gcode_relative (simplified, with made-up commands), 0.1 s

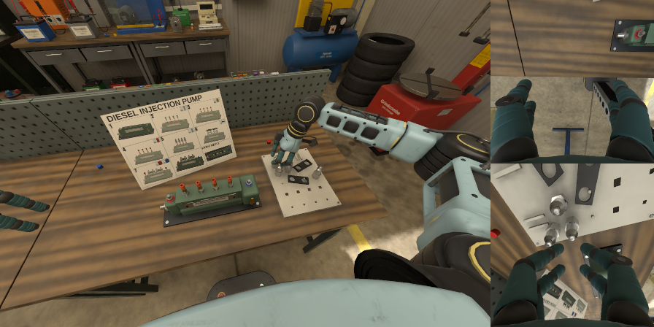R 490 -226 118, 6 24 -97, -96 27 0, 22, tips 18 -19 131, 19 19 131, -19 19 131, -19 -19 131. L 315 397 306, 0 0 -100, 0 -100 0, 112, tips 19 66 131, 19 -66 131, -19 -66 131, -19 66 131. Base. Head -13 52. Camera 126 -16 595, 60 -14 -78, -22 -98 0

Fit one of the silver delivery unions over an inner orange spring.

T1 G91 G1 X0.0 Y-0.3 Z-3.3 A0.0 B0.0 C0.0 S22.7
